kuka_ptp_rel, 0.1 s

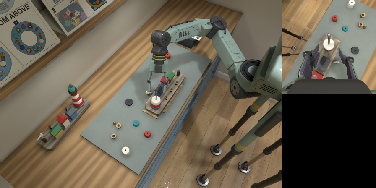R joints 48 97 -74 115 125 -83 -49, 591 173 151, -22 41 -88, 88 48 1, 60. Torso joints 614. Base. Camera 320 730 977, 32 -48 -82, -84 -54 -1

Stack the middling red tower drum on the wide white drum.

PTP_REL {A1 2.15, A2 0.70, A3 0.41, A4 -0.58, A5 -0.18, A6 -1.34, A7 -1.01}
SET_torso({t1 1.2})
